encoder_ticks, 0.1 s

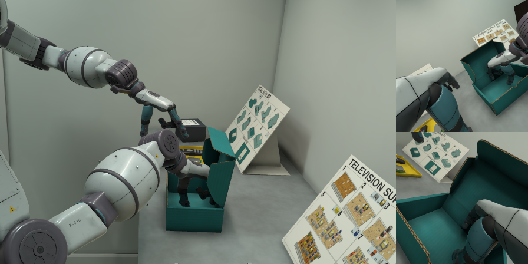R joints 39 26 -46 107 8 -69 43, 683 -33 856, 16 3 -99, 97 16 16, 39, tips 22 17 153, 21 99 155, 9 54 93. L joints 49 65 -53 125 36 -47 46, 610 199 987, 19 -17 -97, -91 34 -24, 85, tips 21 14 152, 22 -129 153, 9 -54 93. Torso joints 543. Base. Camera 346 -1080 1439, 27 91 -31, 96 -26 8
2497,2348,1522,3261,2139,1261,2536,39,22,17,153,21,99,155,9,54,93,2605,2782,1442,3473,2457,1514,2568,85,21,14,152,22,-129,153,9,-54,93,543,0,0,2048

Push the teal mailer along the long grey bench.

2496,2349,1522,3264,2138,1260,2536,39,21,18,153,21,99,155,9,54,93,2605,2784,1443,3476,2456,1514,2569,85,21,14,151,22,-129,153,9,-54,93,543,3,-1,2048
